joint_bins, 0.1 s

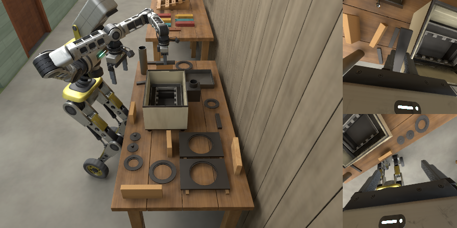R joints 153 49 -119 108 -47 100 -128, 337 -222 419, 0 0 -100, 0 -100 0, 110. L joints 109 56 -99 112 -80 91 -107, 412 235 244, 4 0 -100, 31 -95 1, 26. Torso joints 308. Base. Camera 859 -1085 1065, -22 70 -68, 96 29 -1

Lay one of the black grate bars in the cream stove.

128 128 128 128 128 128 128 255 124 110 129 118 127 126 136 0 128 128 128 128
